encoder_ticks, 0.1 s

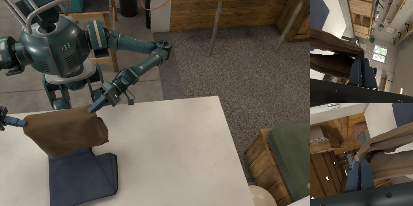R joints 84 70 -70 117 -50 34 54, 467 -128 336, 38 89 -25, -11 -22 -97, 4. L joints 67 68 -54 120 -65 31 66, 474 124 329, 46 -87 -20, 10 -17 98, 4. Torso joints 350. Base. Camera 1023 219 1086, -55 17 -82, 28 96 0
3001,2843,1248,3378,1483,2434,2667,4,2811,2820,1431,3412,1309,2398,2796,4,350,0,0,2048

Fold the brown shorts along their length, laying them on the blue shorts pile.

3001,2843,1248,3378,1483,2433,2667,0,2809,2822,1433,3411,1313,2399,2792,0,350,0,-6,2049
